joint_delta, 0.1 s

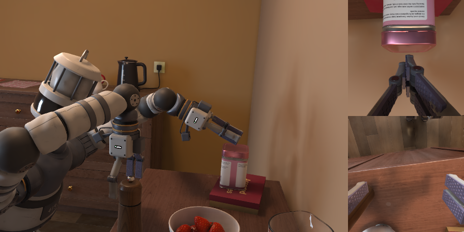R joints 170 30 81 92 -49 -103 64, 388 -121 925, 0 0 -100, 0 100 0, 120. L joints 157 24 89 87 58 78 -111, 634 101 1027, 92 6 -40, -6 100 0, 0. Torso joints 264. Camera 715 -881 1317, -25 94 -24, 96 27 4

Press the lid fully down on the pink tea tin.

L498502498505497500504500
